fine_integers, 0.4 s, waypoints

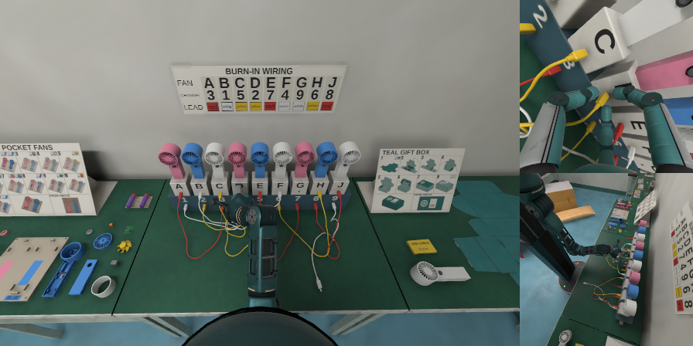R 602 75 138, 90 11 -43, 33 -81 48, 26, tips 0 -22 152, 17 10 151, -19 11 152. Base. Head 0 46. Camera 111 0 757, 70 0 -72, 0 -100 0
60163,7476,13825,23303,8353,15211,2615,0,-2214,15248,1688,974,15110,-1949,1125,15240,0,0,0,12,7985

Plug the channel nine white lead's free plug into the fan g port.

58153,6995,15594,23309,8352,15206,2979,0,-2314,15245,2056,1198,15258,-1952,1139,15172,6,0,0,14,7986
